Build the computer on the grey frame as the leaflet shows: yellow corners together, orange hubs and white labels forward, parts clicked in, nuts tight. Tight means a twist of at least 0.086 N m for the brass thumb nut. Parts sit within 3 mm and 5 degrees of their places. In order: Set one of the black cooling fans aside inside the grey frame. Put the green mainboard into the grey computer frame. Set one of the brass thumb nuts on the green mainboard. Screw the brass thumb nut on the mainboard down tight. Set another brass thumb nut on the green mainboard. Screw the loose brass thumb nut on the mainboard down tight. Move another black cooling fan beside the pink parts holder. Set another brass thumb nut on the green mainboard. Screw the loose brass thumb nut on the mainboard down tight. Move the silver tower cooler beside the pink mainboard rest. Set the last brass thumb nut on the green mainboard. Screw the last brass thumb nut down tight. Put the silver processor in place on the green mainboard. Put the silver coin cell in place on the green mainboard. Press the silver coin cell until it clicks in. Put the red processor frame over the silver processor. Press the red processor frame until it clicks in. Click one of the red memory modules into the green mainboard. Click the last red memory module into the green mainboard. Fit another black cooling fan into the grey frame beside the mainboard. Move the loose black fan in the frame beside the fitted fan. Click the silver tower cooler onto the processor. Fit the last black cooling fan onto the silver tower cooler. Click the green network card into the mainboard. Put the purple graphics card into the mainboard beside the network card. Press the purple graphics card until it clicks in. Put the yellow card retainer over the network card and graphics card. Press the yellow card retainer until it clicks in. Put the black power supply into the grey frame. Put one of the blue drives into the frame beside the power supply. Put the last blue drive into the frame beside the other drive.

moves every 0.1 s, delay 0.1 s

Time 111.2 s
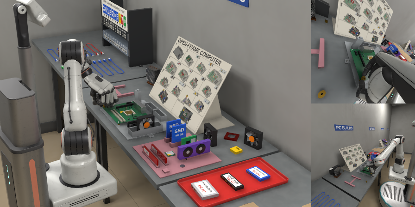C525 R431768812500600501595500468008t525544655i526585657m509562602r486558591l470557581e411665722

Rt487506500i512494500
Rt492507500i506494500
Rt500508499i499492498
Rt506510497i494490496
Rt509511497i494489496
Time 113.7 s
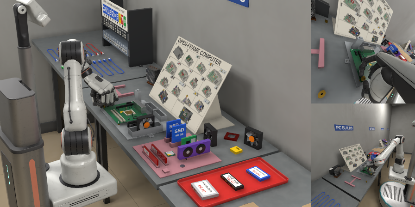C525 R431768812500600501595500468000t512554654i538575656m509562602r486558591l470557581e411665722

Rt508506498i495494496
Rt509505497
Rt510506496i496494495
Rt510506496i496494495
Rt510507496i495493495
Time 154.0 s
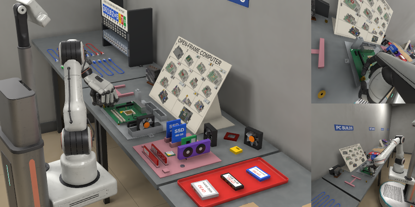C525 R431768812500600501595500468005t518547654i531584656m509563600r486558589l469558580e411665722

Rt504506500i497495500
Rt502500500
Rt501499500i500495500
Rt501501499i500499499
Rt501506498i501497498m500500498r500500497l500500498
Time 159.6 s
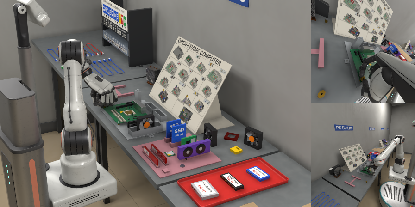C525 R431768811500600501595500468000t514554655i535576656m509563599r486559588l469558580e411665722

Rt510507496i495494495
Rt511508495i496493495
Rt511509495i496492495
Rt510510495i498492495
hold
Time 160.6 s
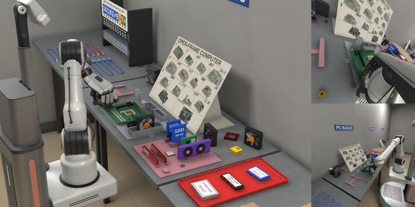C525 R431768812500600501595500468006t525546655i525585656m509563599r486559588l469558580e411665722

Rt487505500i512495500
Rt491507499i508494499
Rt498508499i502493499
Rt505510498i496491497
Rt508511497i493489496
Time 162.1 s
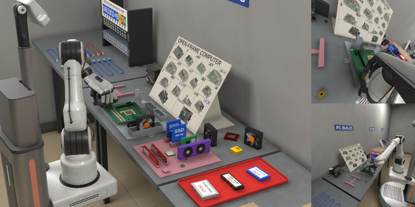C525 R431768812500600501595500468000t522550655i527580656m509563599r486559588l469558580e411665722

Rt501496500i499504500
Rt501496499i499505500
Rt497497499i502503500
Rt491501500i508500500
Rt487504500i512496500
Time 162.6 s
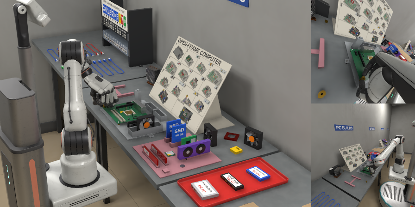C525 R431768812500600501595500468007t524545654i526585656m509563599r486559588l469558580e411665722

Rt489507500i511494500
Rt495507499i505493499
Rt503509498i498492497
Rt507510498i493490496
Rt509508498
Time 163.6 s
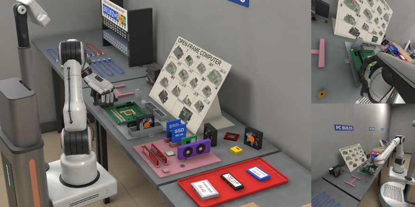C525 R431768812500600501595500468000t515553655i534577657m509563599r486559588l469558580e411665722

Rt511509495i496492495
Ri497492495
Rt509511495
Rt504500499i498501499
Rt502498499i499503499
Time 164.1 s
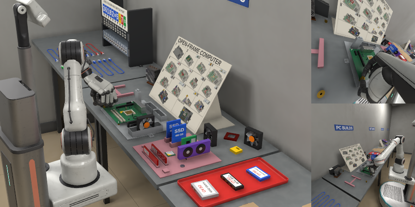C525 R431768811500600501595500468001t524549655i527580656m509563599r486559588l469558580e411665721

Rt501496499i499505499
Rt499497500i501503500
Rt493499500i505501501
Rt488503500i510497500
Rt487506500i511494500
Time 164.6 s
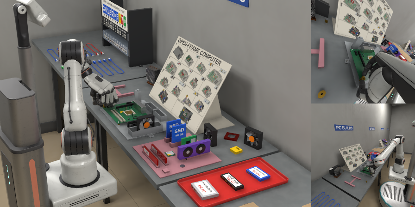C525 R431768812500600501595500468007t523546655i528585656m509563599r486559588l469558580e411665722

Rt492507500i507494500
Rt500508499i501493499
Rt506510498i495491497
Rt509510497i494490496
Rt509507498i495493497
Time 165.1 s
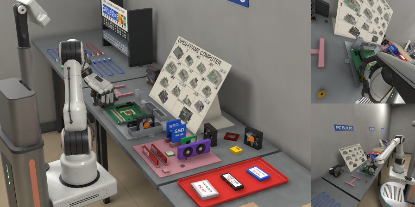C525 R431768812500600501595500468000t512555654i537575655m509563599r486559588l469558580e411665722

Rt509506497i496494496
Rt509506496i495494495
Rt509507496
Rt510507496i495494495
Rt510508495
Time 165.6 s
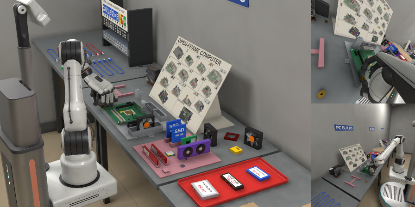C525 R431768812500600501595500468000t516552655i533577656m509563599r486559588l469558580e411665722

Rt510509495i496493495
Rt509510495
Rt508511495
Rt503499500i499502500
Rt502496500i499505500
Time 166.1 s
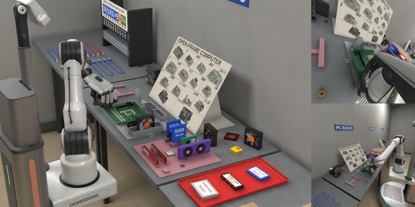C525 R431768811500600501595500468000t524550655i526580656m509563599r486559588l469558580e411665722

Rt501496500i499505500
Rt496498499i503503499
Rt490501500i509499500
Rt487505500i512495500
Rt489506500i510494500
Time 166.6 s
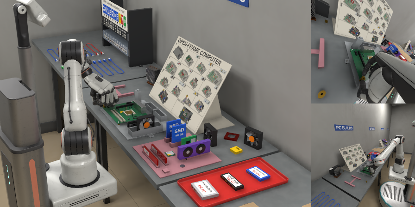C525 R431768812500600501595500468006t520546655i530585656m509563599r486559588l469558580e411665722

Rt496507499i503493499
Rt504509498i497491497
Rt508511497i493489496
Rt509507498
Ri495493497
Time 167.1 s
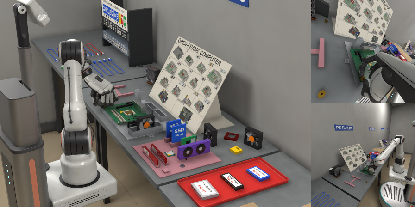C525 R431768812500600501595500468000t512555654i537575655m509563599r486559588l469558580e411665722

Ri496494496
Rt508507497
Rt508508496
Rt508508496i496493495
Rt508508496
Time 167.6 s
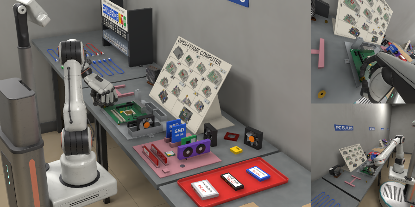C525 R431768812500600501595500468000t515553655i535577656m509563599r486559588l469558580e411665722

Rt508508496
hold
Rt505510495
Rt502505497i499496497
Rt499499499i502502499
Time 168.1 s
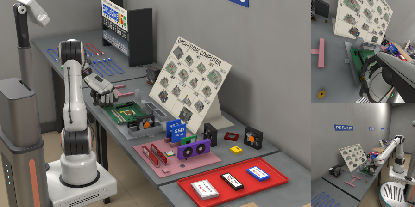C525 R431768812500600501595500468000t516552655i533578656m509563599r486559588l469558580e411665722

Rt498497500i502504500
Rt500496500i500505500
Rt504496500i496504501
Rt507496500i493503500
Rt507498500i493502500
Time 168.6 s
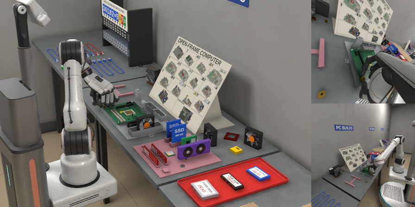C525 R431768812500600501595500468005t518547655i532584656m509563599r486559588l469558580e411665722

Rt499501500i501500500m500500501
Rt501501500i500501500m500499505r500500503l500500502
Rt503500500i497502500m499499507
Rt504503500i495499500r500498505l501498504
Rt502506500i498496500
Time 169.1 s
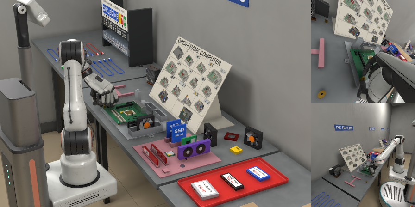C525 R431768812500600501595500468006t523546655i526586656m509562605r486559591l469557582e411665722

hold
Rt501499500i501495500
Rt501500499i500499500
Rt501503498i500498499m500500499r500500499
Rt501508497i501495497m500500496r500500496l500501497
Rt501510496i501492496m500500495l501501496
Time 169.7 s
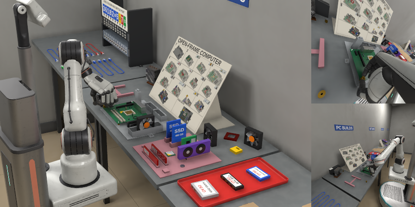C525 R431768812500600501595500468002t524548655i526582657m509562605r486557593l470556584e411665722

Rm500500495r500500496
Rt501510496m500500495r500500496l501501497
Rt501507497i501495498m500500496r500500496l501501497
Rt501508497m500500496r500501496l500501497
Rt501509497i501494497m500500496r499501496l500501497
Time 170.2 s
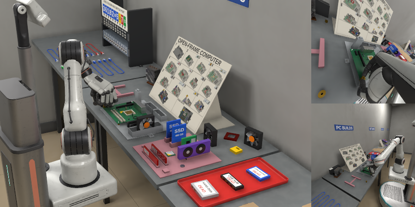C525 R431768812500600501595500468001t524549654i526581656m509562597r486557587l470557578e410665722

Rt501510496i501493496m500500496r499501496l500501497
Rm500500496r499501496l500501497
Rm500501497r500501497l500501497
Rm500501497r500502498
hold
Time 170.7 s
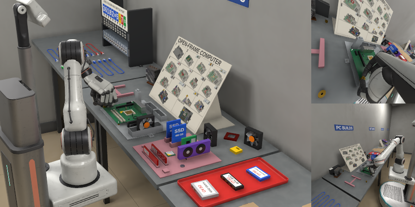C525 R431768812500600501595500468001t524549655i526581656m509562591r486558581l469559573e410665722

Rm500501499r499502499l500500499
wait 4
Rt501506497i501494497m500500501r500500501l500500501
Rt500497500i500503500m500500503r500499503l500499502
Rt499495500i501505500m500499504l501499503
Rt495497500i505503500m500499504r500499503l501499503
Rt490501500i509499500m500500503r500500503
Rt488506500i511495500m500500503r500500503l501500502
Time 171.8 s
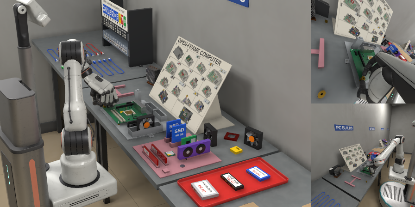C525 R431768812500600501595500468007t522545655i528585656m509563593r485559583l469558575e411665722

Rt491507500i508494500
Rt498507499i502494499m500500502r500499502l500500501
Rt505509498i496491497l500500501
Rt508511497i493490496m500500501
Rt509507498m500500501r500500501l501500501
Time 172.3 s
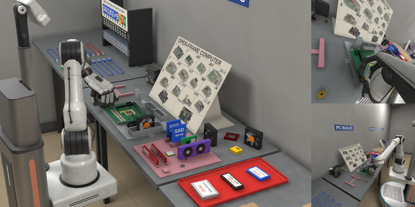C525 R431768812500600501595500468000t511554654i537576655m509563597r486558587l469558578e411665722

hold
Rt509506497i496493496m500500501
Rt509507496i496493495
Rt509508496i495493495r500500501
Rt510508495l500500501
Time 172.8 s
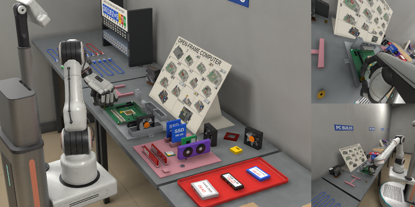C525 R431768811500600501595500468000t516552656i533578657m509563598r486558588l469558578e411665721

Rt509509495i496492495
Rt509510495m500500501
hold
Rt504499499i499502499
Rt503496499i499505499
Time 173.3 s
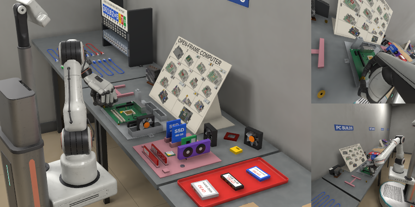C525 R431768811500600501595500468000t522550655i527580657m509563599r486558589l469558579e410665721

Rt502495500i499506500
Rt497497500i501503500
Rt491500500i507500500
Rt487504500i511496500
Rt488507500i511494500
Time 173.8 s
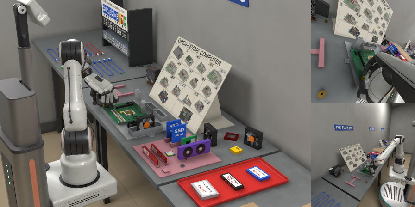C525 R431768812500600501595500468007t521545655i529586656m509563599r486558589l469558579e411665722

Rt494507499i505493499
Rt502509499i498492498
Rt508510497i494490496
Rt508510497i494490496
Rt509506498i496493497
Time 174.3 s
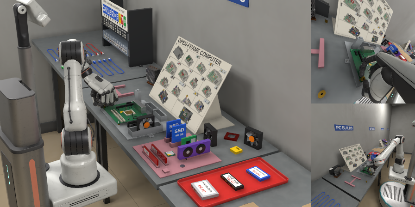C525 R431768812500600501595500468000t512555654i536576655m509563599r486558589l469558579e411665722

Ri496494496
Rt510506497i495494496
Rt510507496i495494495
Rt510507495i494493495
Rt510509495i495493495
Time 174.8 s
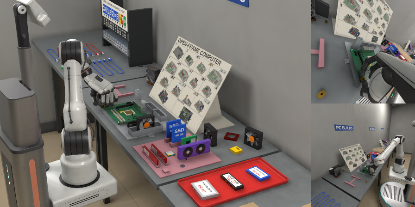C525 R431768812500600501595500468000t516552656i533578656m509563599r486558589l469558579e411665722

Rt510510495
hold
Rt507511495i500492496
Rt503498499i498503500
Rt503495499i499506500
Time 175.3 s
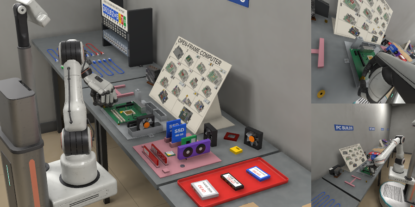C525 R431768811500600501595500468000t522550655i526580656m509563599r486558589l469558579e410665721

Rt501496500i500505500
Rt494498500i505502500
Rt488502500i510498500
Rt487506500i512494500
Rt492507500i508493500
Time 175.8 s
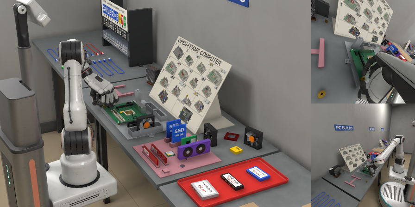C525 R431768812500600501595500468007t518546655i531585656m509563599r486558589l469558579e411665722

Rt499508499i501493499
Rt505510498i495491497
Rt508511497i493490495
Rt509507498i496493497
Ri496493496
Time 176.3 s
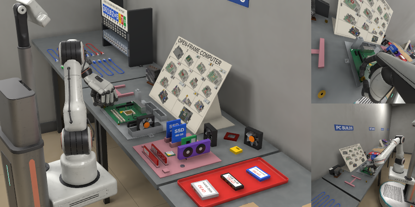C525 R431768812500600501595500468000t512555655i536576656m509563599r486558589l469558579e411665722

Rt510506497i496494496
Rt510506496i495494495
Rt511507496i495494495
Rt511508495i495493495
Rt510509495i495492495
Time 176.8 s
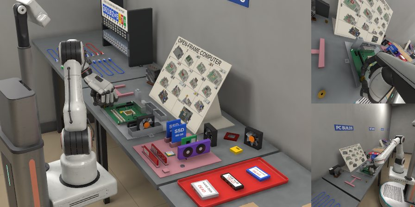C525 R431768812500600501595500468000t516552655i532579656m509563599r486558589l469558579e410665722

Rt510510495i497492495
hold
Rt503499499i499502499
Rt503496499i499505499
Rt502495499i499506500
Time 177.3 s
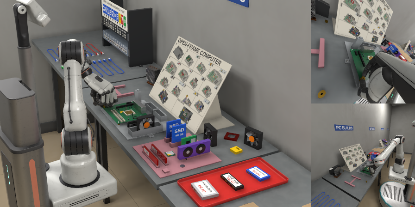C525 R431768812500600501595500468001t523549655i526580656m509563599r486558589l469558579e411665722

Rt497497499i503503500
Rt490501500i508499500
Rt487505500i512495500
Rt488507500i510494500
Rt496507500i504493500
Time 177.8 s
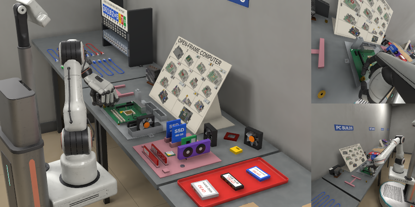C525 R431768812500600501595500468005t515547654i534584656m509563599r486558589l469558579e411665722

Rt503509499i497492498
Rt508511498i493490496
Rt509507498
hold
Rt510506497
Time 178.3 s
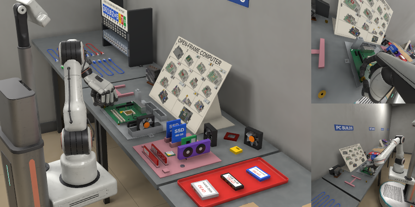C525 R431768812500600501595500468000t512555655i535576656m509563599r486558589l469558579e411665722

Ri496493495
Rt511506496i495494495
Rt512507496i494494495
Rt513508495
Rt512509495i497492495
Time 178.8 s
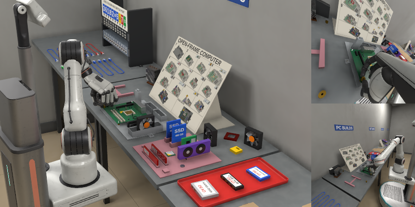C525 R431768812500600501595500468000t515552655i531579657m509563599r486558589l469558579e411665722

Rt511509495
Rt507498500i498502500
Rt506495500i499505500
Rt505494500i499506500
Rt500497500i501504500
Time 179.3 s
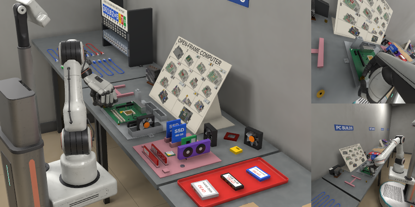C525 R431768811500600502595500468003t523548655i526582656m509563599r486558589l469558579e411665721

Rt492499500i506501500
Rt488503500i511497500
Rt487507500i512494500
Rt493507500i507493500
Rt500508499i499492498
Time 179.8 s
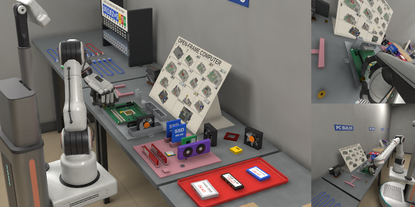C525 R431768812500600501595500468003t513549655i537583656m509563599r486558589l469558579e411665722

Rt507510497i494490496
Rt508511497i493490496
Rt509507498i496493497
Ri496494496
Rt510506496i496494495
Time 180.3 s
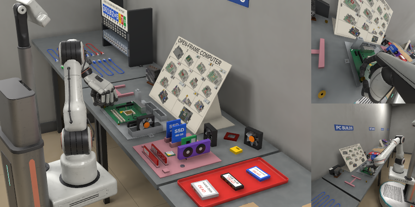C525 R431768812500600501595500468000t512554655i535576656m509563599r486558589l469558579e411665722

Rt510507496i495494495
Rt511507495i495493495
Rt511508495i495493495
Rt512509495i496492495
Rt511510495i497492495
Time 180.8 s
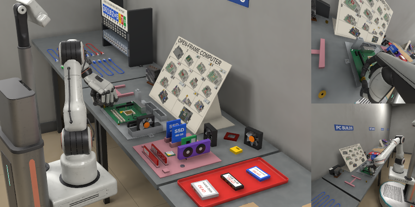C525 R431768812500600501595500469000t516551655i530579656m509563599r486558589l469558579e411665722

Rt510510495
Rt507507496i500494496
Rt505500499i500501499
Rt504495500i499506500
Rt504495500
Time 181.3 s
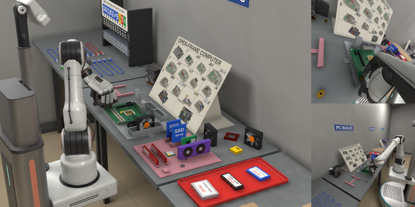C525 R431768811500600501595500468000t521550654i526581656m509563599r486558589l469558579e411665721

hold
Rt499498500i500501500
Rt499499500i501500500
Rt500501500i499500500
Rt501501500i500501500m500500502r500499502l500499502
Ri499502501m500499505r500498504l500500502
